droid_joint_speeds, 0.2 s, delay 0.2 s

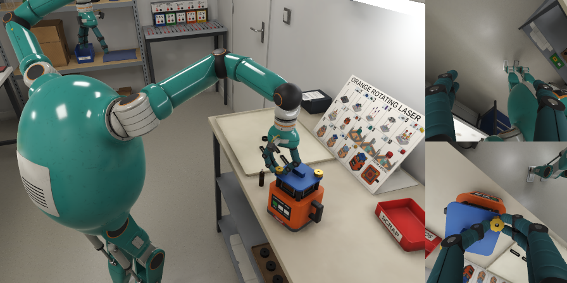R joints 107 33 103 107 77 88 -27, 221 -598 182, -1 0 -100, -1 100 0, 16, tips 0 -18 145, 12 16 146, -12 16 146. L joints 129 94 -79 114 -51 111 -36, 300 300 391, 0 0 -100, 0 -100 0, 126, tips 0 75 145, 12 -74 147, -12 -74 147. Torso joints 484. Base. Camera -486 -869 772, 67 49 -55, 57 -82 -3

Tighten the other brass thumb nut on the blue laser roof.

[-0.14, -0.02, -0.10, 0.00, 0.10, 0.18, 2.02, 0.99, 0.000, 0.000, 0.000, 0.000, 0.000, 0.000, 0.000, 0.000, 0.000, 0.00, 0.00, 0.00, 0.00, 0.00, 0.00, 0.00, 0.00, 0.000, 0.000, 0.000, 0.000, 0.000, 0.000, 0.000, 0.000, 0.000, 0.000, 0.000, 0.000, 0.00]
